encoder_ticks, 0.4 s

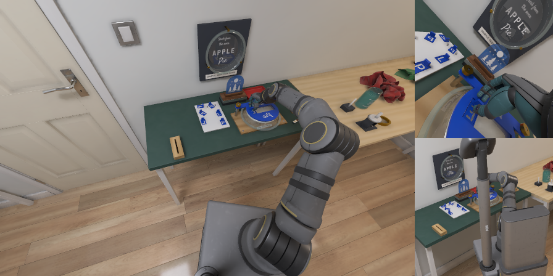R joints 27 49 35 72 -10 28 -26, 663 14 896, 7 2 -100, 92 39 7, 16, tips 13 25 105, 20 54 106, 6 54 105. Torso joints 497. Base. Camera 13 168 1460, 59 8 -80, 13 -99 0
2351,2607,2448,2867,1934,2369,1749,16,13,25,105,20,54,106,6,54,105,497,0,0,2048

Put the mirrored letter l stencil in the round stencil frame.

2304,2546,2433,2873,1935,2400,1811,15,13,25,105,20,53,106,6,53,105,497,0,0,2048
